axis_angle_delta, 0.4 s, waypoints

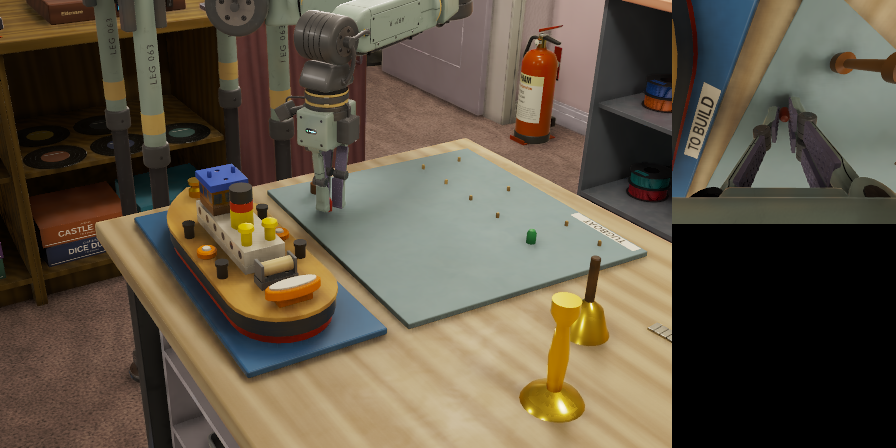R 610 -55 40, 0 0 -100, -45 89 0, 12. Base. Camera 1593 -656 587, -75 47 -46, 53 85 0

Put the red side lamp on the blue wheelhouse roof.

position: 1.2 -10.0 11.0; rotation: 0.01 0.00 1.00 14.7; gripper: 0.6
base: 0.0 0.0 0.0
